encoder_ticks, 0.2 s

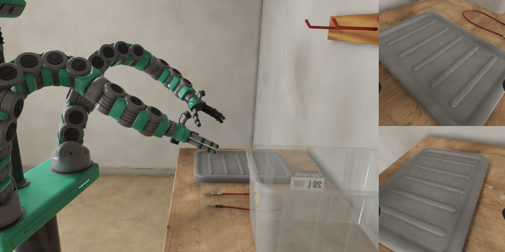R joints -19 6 -24 29 147 13 -19, 654 199 166, 68 58 -44, 63 -77 -3, 126, tips 0 -75 145, 12 74 147, -12 74 147. L joints 36 9 16 23 37 20 -18, 625 468 165, 70 -50 -51, -57 -82 3, 126, tips 0 75 146, 12 -74 147, -12 -74 147. Camera 888 -928 589, -24 92 -30, 97 25 1
1837,2111,1770,2381,3715,2200,1835,126,0,-75,145,12,74,147,-12,74,147,2458,2153,2230,2314,2471,2270,1848,126,0,75,146,12,-74,147,-12,-74,147

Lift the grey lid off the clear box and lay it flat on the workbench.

1825,2105,1774,2386,3701,2199,1843,126,0,-75,146,12,74,147,-12,74,147,2469,2148,2229,2316,2465,2274,1854,126,0,75,145,12,-74,147,-12,-73,147
